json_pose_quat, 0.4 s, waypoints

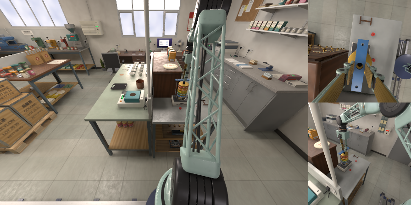R 599 -733 331, 0 0 -100, -76 64 0, 37. Base. Camera 46 155 804, 59 -50 -63, -65 -76 0
{"arm": {"position": [0.599, -0.733, 0.331], "rotation": [0.003, 0.422, -0.907, 0.001], "gripper": 0.037}, "base": [0.000, 0.000, 0.000]}

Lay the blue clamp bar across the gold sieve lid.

{"arm": {"position": [0.598, -0.734, 0.328], "rotation": [0.000, 0.420, -0.907, 0.000], "gripper": 0.025}}
